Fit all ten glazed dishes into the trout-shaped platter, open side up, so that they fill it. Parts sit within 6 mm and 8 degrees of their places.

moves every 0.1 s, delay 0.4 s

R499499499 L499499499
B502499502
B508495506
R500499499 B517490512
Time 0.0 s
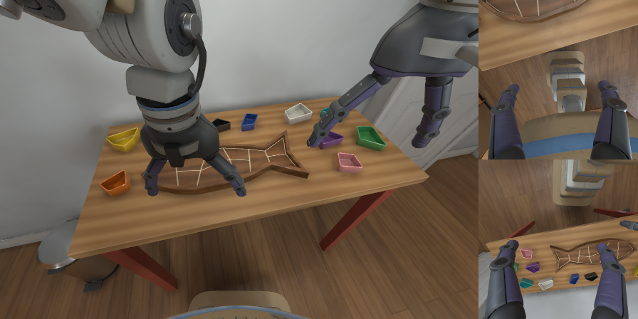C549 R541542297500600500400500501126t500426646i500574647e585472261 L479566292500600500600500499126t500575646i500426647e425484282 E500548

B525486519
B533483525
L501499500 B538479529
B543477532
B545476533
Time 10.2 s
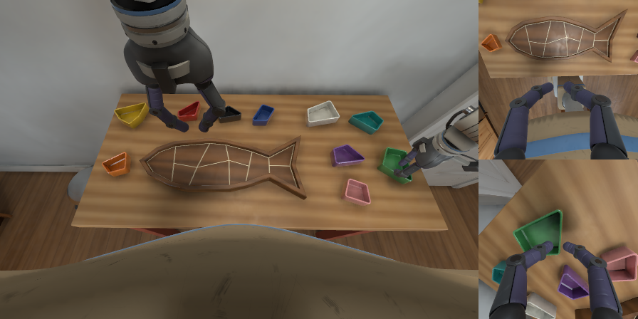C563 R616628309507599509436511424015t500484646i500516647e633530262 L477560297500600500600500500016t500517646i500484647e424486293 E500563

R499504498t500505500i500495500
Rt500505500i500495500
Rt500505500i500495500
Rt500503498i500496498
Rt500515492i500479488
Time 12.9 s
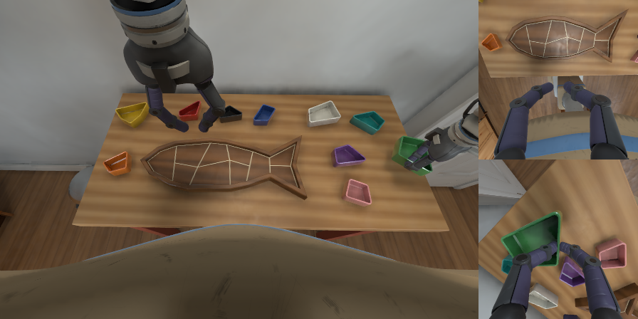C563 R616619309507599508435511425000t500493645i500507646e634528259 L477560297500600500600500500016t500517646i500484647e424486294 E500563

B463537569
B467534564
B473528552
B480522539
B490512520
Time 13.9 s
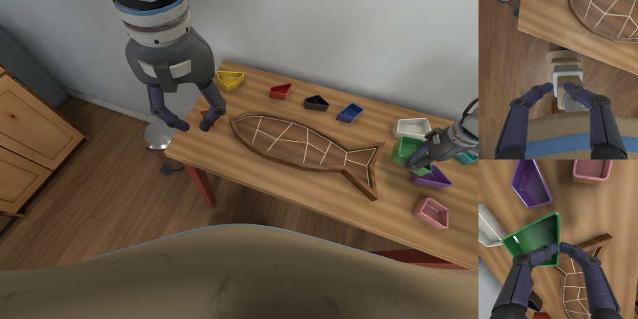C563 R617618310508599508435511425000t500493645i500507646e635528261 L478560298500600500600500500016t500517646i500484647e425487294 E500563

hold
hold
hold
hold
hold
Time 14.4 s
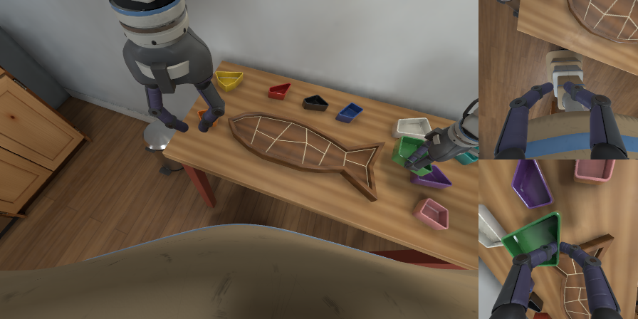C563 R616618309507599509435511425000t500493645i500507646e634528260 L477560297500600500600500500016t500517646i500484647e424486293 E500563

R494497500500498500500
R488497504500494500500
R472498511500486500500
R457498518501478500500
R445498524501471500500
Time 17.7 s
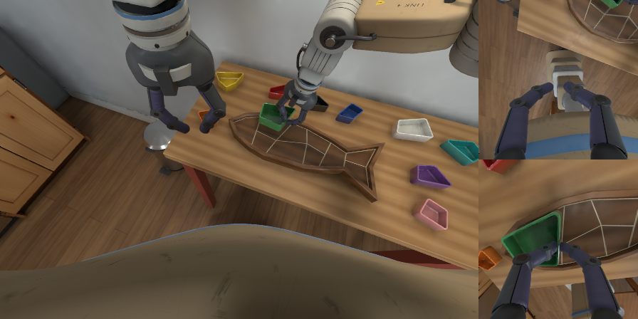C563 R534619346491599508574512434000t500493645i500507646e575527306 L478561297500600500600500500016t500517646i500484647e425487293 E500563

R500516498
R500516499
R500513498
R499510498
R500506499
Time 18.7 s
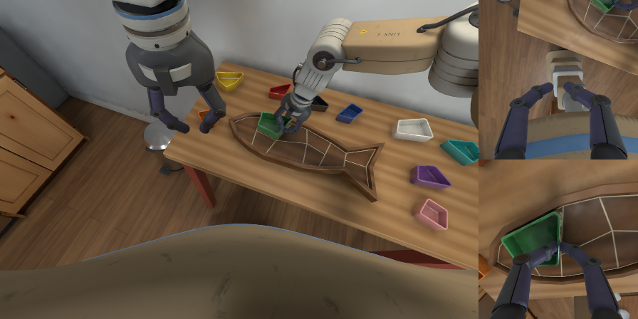C563 R534631347490599508573513433000t500493645i500507646e574535306 L478561297500600500600500500016t500517646i500484647e425487293 E500563

hold
hold
R500498498t500498500i500502500
Rt500498501
R500497498t500496501i500503500
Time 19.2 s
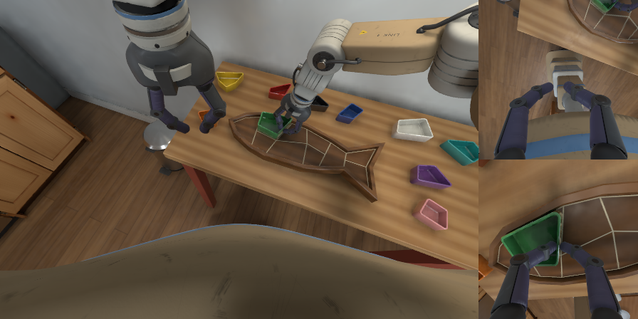C563 R534631347490599508573513433005t500489645i500511646e574535306 L478561297500600500600500500016t500517646i500484647e425487293 E500563

R500491499
R500483499e500487500
R501476498
R504475496500501500500
R514482492499504500500
R528492486499508500500
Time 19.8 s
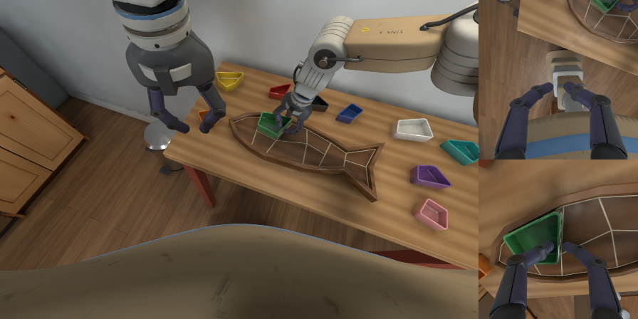C563 R534627347490599509573514433015t500484646i500515646e575532306 L478561297500600500600500500016t500517646i500484647e425487293 E500563

R545498480499512500500
R556499475498515500500
R562499472498517500500
R563499472498518500500
R564499472498518499500
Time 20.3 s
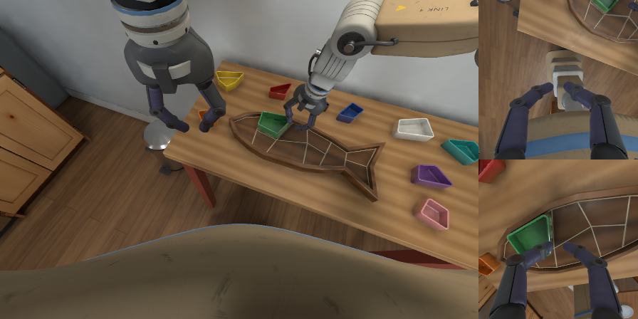C563 R542620343490599509567513427015t500484646i500516646e583526305 L478560297500600500600500500016t500517646i500484647e425486293 E500563

R563498472498517499500
R562498472498517499500e539499463
R562499472498517499500e537498460
R563499471498518499500e533500458
R562498471498517499500
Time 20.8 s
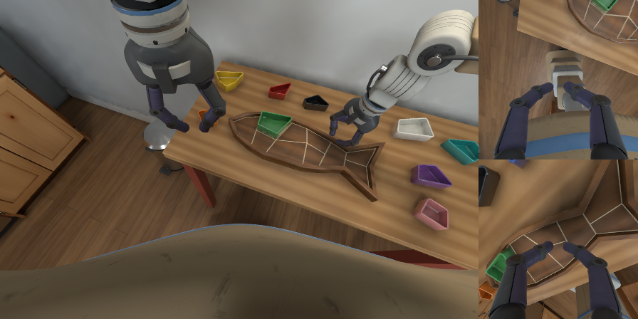C563 R574620330493599509542511410015t500484646i500516646e610526292 L478560297500600500600500500016t500517646i500484647e424486293 E500563

R561498472498517499500
R563499472498517499500
R562499472498517498500
R559498474498517498500
R554499476498515498500
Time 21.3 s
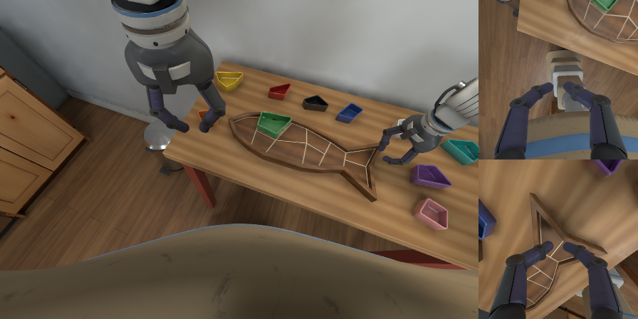C563 R606621316496600508513508401015t500484646i500516646e629527270 L477561297500600500600500500016t500517646i500484647e424487293 E500563

R545501480498513498500
R531509486499509498500
R519515491500505498500
R509515495500502499500
R503509498
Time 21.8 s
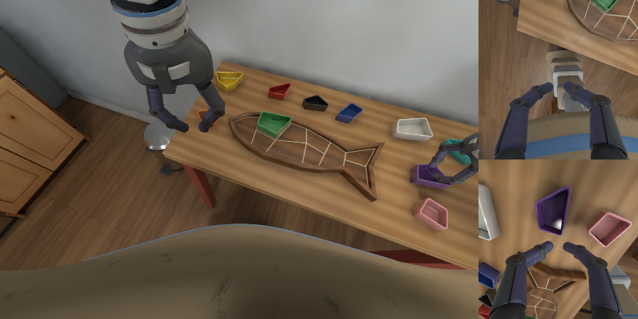C563 R639621302500600504482504402015t500484646i500516646e637530250 L477561297500600500600500500016t500517646i500484647e423487293 E500563

R499503499
R498500499
hold
hold
hold
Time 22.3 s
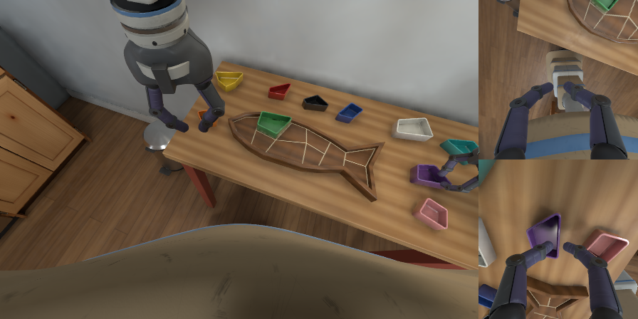C563 R644628300501600504478504403015t500484646i500516646e637532250 L477561297500600500600500500016t500517646i500484647e423487293 E500563

hold
hold
R498497500
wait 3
R498504498500502500500
R498509498
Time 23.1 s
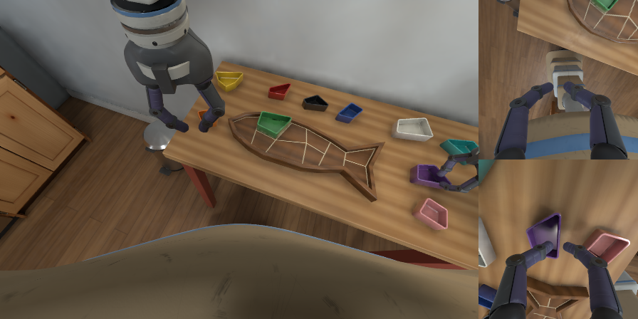C563 R644628300501600504478504403015t500484646i500516646e637532250 L477561297500600500600500500016t500517646i500484647e424487293 E500563

R498514498500502500500
R498515498t500505500i500496500
R499513498
R499508499t500505500
Rt500505500i500496500
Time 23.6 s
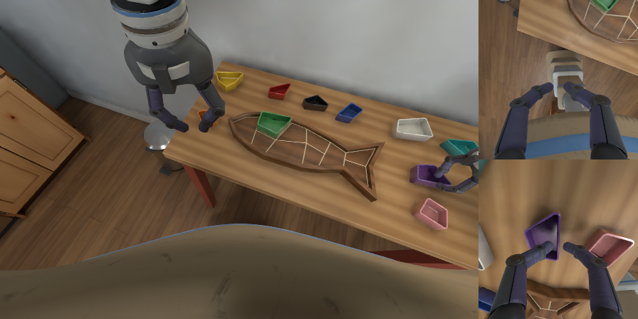C563 R644631300501600504476504403015t500484646i500516646e637532251 L477561297500600500600500500016t500517646i500484647e424487293 E500563

Rt500505500i500496500
Rt500503500i500496500
Rt500499500i500496500
Rt500506497i500491496
Rt500518490i500476486
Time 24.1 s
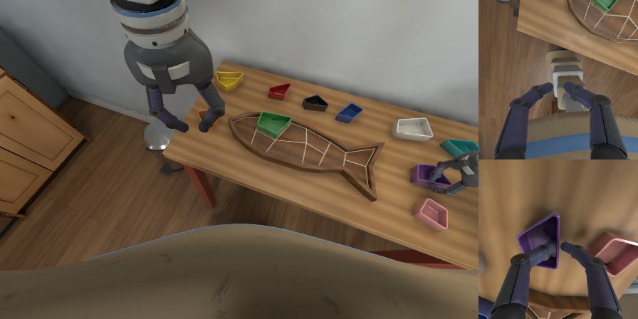C563 R644636300501600504475504403004t500490646i500511646e636534253 L477561297500600500600500500016t500517646i500484647e424487293 E500563

Rt500529482i500464474
Rt500530480i500462471
Rt500529481
R499497499i500462472
R499490499t500528482
R499481499
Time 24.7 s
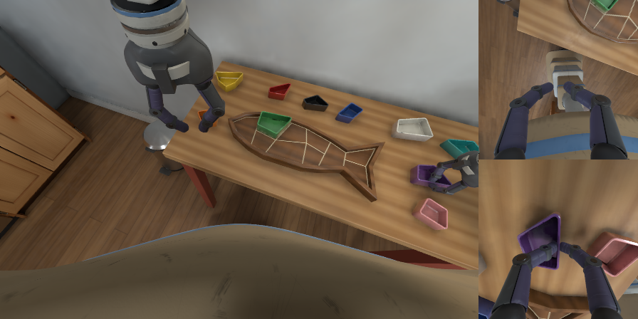C563 R644636300501600504475504403000t500493645i500507645e636534253 L477561297500600500600500500016t500517646i500484647e424487293 E500563

R498468499501501500500
R494459500500503500500
R483463504500511500500
R470477510500521500500
R456488516500531500500
R445495519499539500500
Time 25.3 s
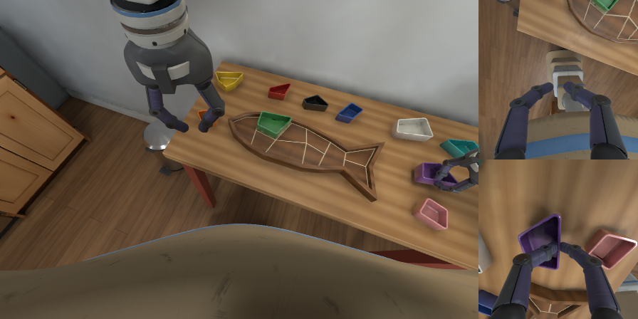C563 R643627299501600505474505404000t500494645i500507645e637531248 L477561297500600500600500500016t500517646i500484647e423487293 E500563

R439498520500543500500
R439498520500544500500e482495544
R439498520500544501500e478495547
R439498521500545501500e470493550
R439498520500544500500e466495549
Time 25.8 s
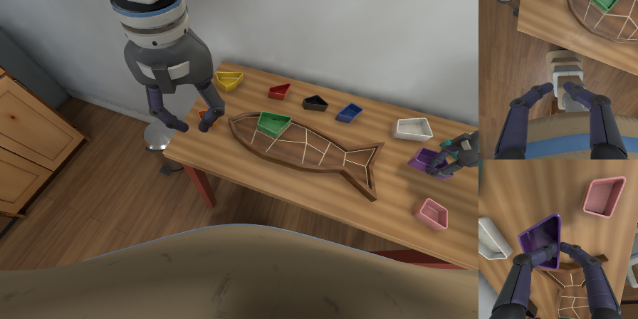C563 R627619306503600504438505422000t500494645i500507645e635530256 L477561297500600500600500500016t500517646i500484647e423487293 E500563

R440497520501544500500e461493546
R442498519501543500500e458492542
R445497519501541501500e456491537
R455498515500533501500
R465498511500525501500
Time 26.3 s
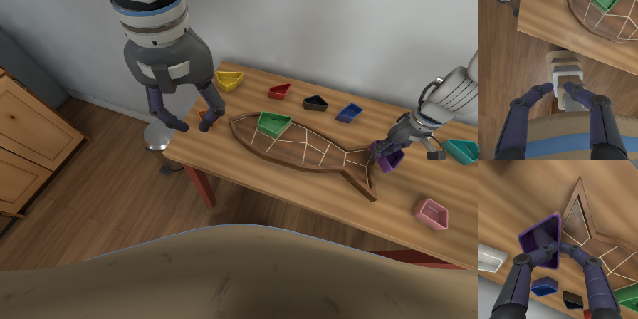C563 R593619318505600500400505495000t500494645i500507645e619526284 L477560297500600500600500500016t500517646i500484647e424486293 E500563

R480498505500515500500
R490498502501508500500
R496498500
hold
hold
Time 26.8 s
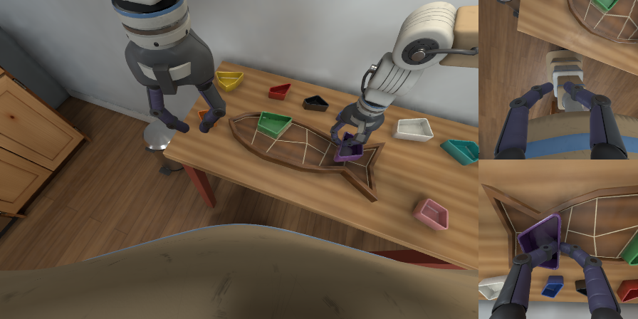C563 R570619326504600497414505551000t500494645i500507645e603525297 L478561297500600500600500500016t500517646i500484647e425487293 E500563

R499498499500500500500
hold
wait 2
R500498498
hold
R500498498
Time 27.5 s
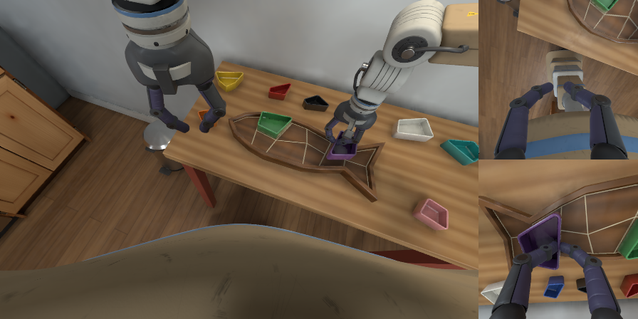C563 R569619326504600498416504554000t500494645i500507645e602526297 L478561297500600500600500500016t500517646i500484647e424487293 E500563

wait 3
R499501499
R499504500
R500509500
R500513500499501499500
R499516499
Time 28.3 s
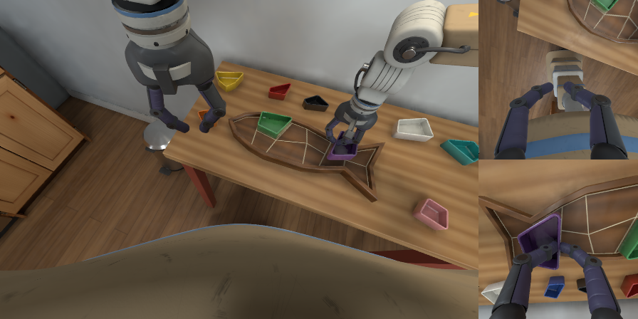C563 R569619326504600498416504554000t500494645i500507645e603526297 L478561297500600500600500500016t500517646i500484647e424487293 E500563

R499515499500500500500
R499513498
R499510498
R499506498
R499503499t500521487i500469480
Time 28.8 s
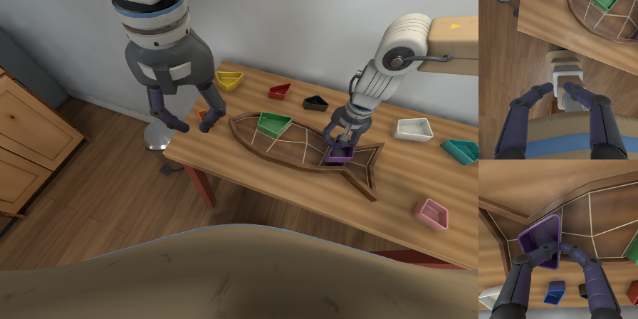C563 R569626327504600496417506555000t500494645i500507645e601530298 L478561297500600500600500500016t500517646i500484647e424487293 E500563

Rt500508497i500488495
R499498499t500499500i500501500
Rt500497500i500503500
R499498499t500496500i500504500
hold
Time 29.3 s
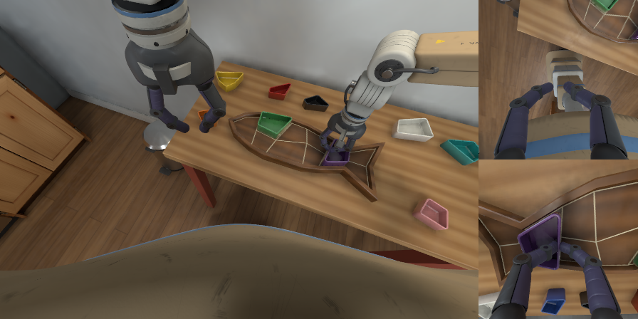C563 R569631327504600497416505555000t500494645i500507645e600533298 L478561297500600500600500500016t500517646i500484647e424487293 E500563

Rt500498500
Rt500497500
Ri500502500
R499496499t500496501i500503501
R499490499i500503501
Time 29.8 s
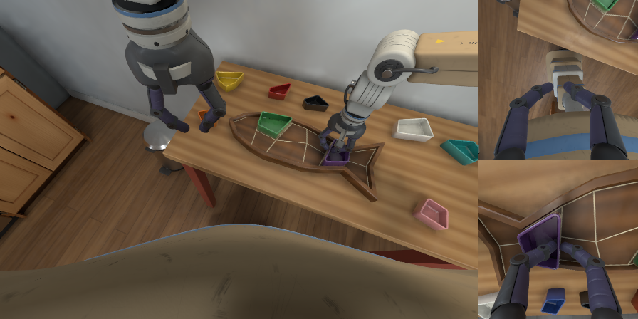C563 R569631327504600497416505555006t500489646i500512646e600533298 L478561297500600500600500500016t500517646i500484647e424487293 E500563

R499483498
R500477498t500499500
R502476496i500501500e505483498
R510482490500501500500
R522491482500503500500
R537497473500504500500
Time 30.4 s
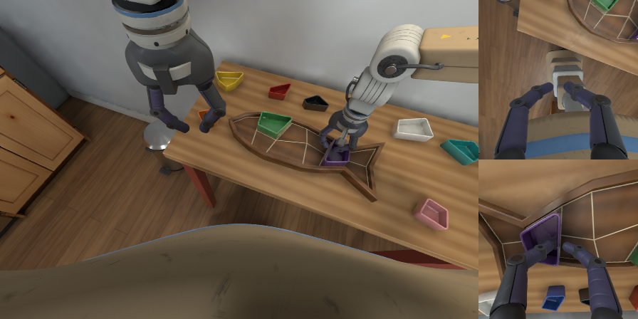C563 R569626326504600497416505555014t500484646i500515647e602530298 L478561297500600500600500500016t500517646i500484647e424487293 E500563

R548499464500505500500
R552499460500506500500
R554498458500506499500
R554498459499506499500
R553498459499506499500
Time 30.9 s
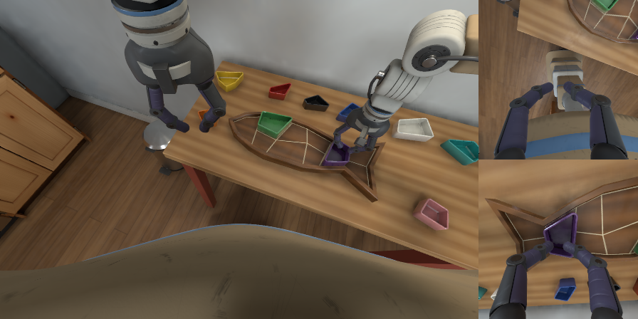C563 R581620318503600497419504558015t500484646i500516647e616526287 L478560297500600500600500500016t500517646i500484647e425486293 E500563

R553499460500506500500
R552499460500506500500
R545500465500505499500
R537502470500504499500
R525509480500503499500
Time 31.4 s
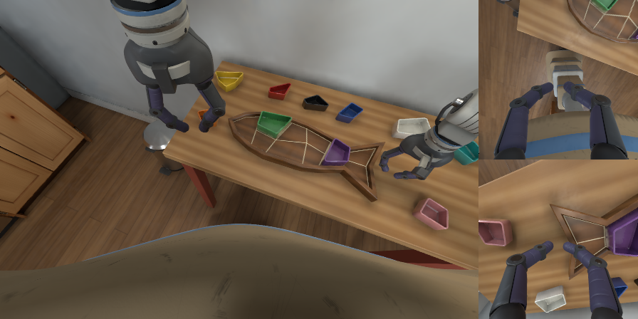C563 R609620298503600497426504567015t500484646i500516647e635529257 L477560297500600500600500500016t500517646i500484647e424487293 E500563

R516516487
R507515494
R502509497
hold
hold
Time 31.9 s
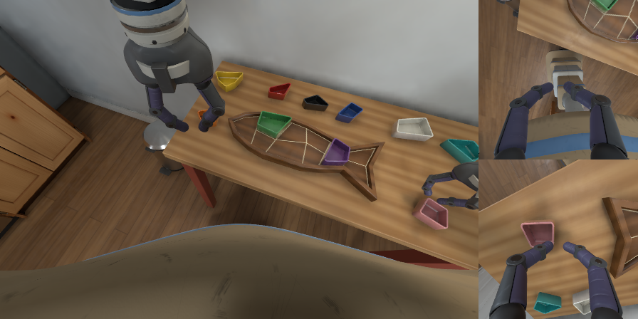C563 R627622284503600497430504572015t500484646i500516647e638532240 L477560298500600500600500500016t500517646i500484647e423487294 E500563

hold
hold
hold
hold
hold
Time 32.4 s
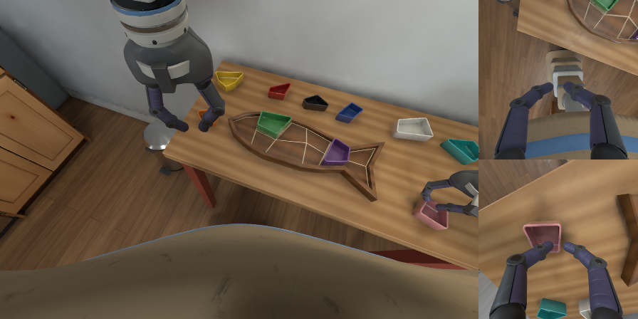C563 R630627282503600497431504572015t500484646i500516647e638533239 L477560297500600500600500500016t500517646i500484647e424487293 E500563

R498499500
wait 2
R499498499
hold
R499499499
R499503498
R500508498500501500500
R500513498
R499515499t500506500i500495500
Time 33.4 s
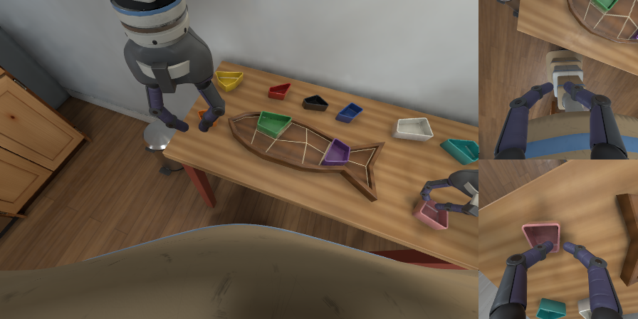C563 R629628283503600497431504572015t500484646i500516647e638533240 L477560297500600500600500500016t500517646i500484647e424487293 E500563

R499513499
R499508499500500500500t500506500i500495500
R499503499t500506500i500495500
Rt500506500i500495500
Ri500495500
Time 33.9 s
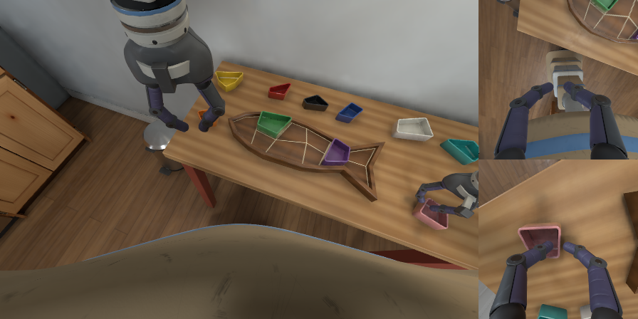C563 R629633283503600497431504573014t500485646i500515647e638533242 L477560297500600500600500500016t500517646i500484647e424487293 E500563

Rt500506497i500490496
Rt500517489i500474484
Rt500527481i500461471
Rt500529480i500459468
Ri500460470
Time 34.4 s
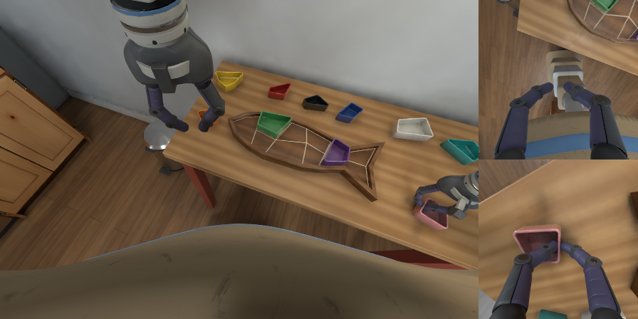C563 R630636283503600497431504573000t500493647i500510648e638533243 L477560297500600500600500500016t500517646i500484647e424487293 E500563

hold
R499496499
R499490499
R499482499
R498469500500499500500
R496459500500497500500
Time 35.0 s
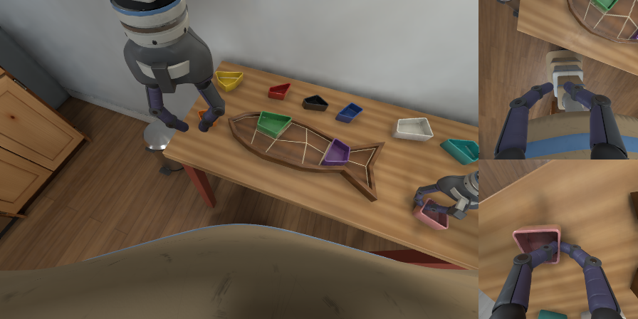C563 R629636283503600497431504573000t500494645i500508646e638533243 L477560297500600500600500500016t500517646i500484647e424487293 E500563

R487464504500490500500
R477476510499481500500
R465488516499471500500
R457495520499464500500
R453498521500459500500
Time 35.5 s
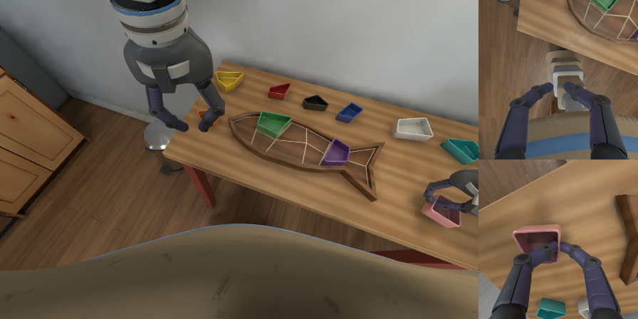C563 R629625283503600497430504571000t500494645i500508646e638533238 L477560297500600500600500500016t500517646i500484647e424487293 E500563

R452498521500459500500
R451498520500458500500e483492547
R451498521500458500500e478490550
R453498521500459500500e475491547
R452498521500459501500e471495544
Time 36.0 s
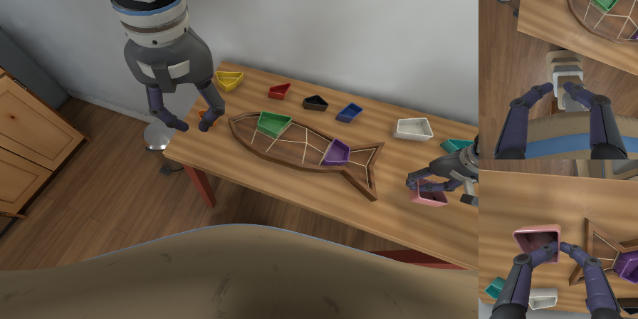C563 R612619291504600498404505526000t500494645i500508646e636530252 L477560298500600500600500500016t500517646i500484647e424487293 E500563

R452498521500459501500e470498540
R452498521500458501500e467496538
R451498522501458500500
R453498521501459500500
R451498521500458500500
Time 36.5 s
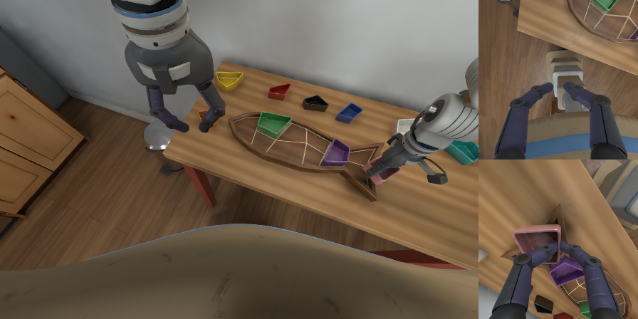C563 R587619303504600501411505454000t500494645i500508646e625527277 L477561297500600500600500500016t500517646i500484647e424487293 E500563

R452498521500458500500
R452498521501458501500
R453498521501459501500
R452498521500458500500e455494517
R452498521500458500500
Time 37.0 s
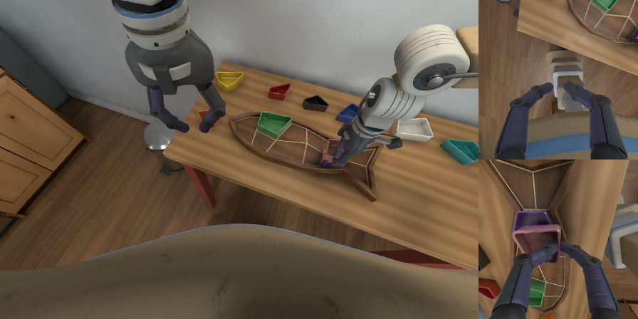C563 R561619315502600503474504404000t500494645i500508646e601526298 L477561297500600500600500500016t500517646i500484647e424487293 E500563

R454497521501460500500
R457497519501462501500
R466498515501469501500
R475498511501477501500
R486498506501486500500
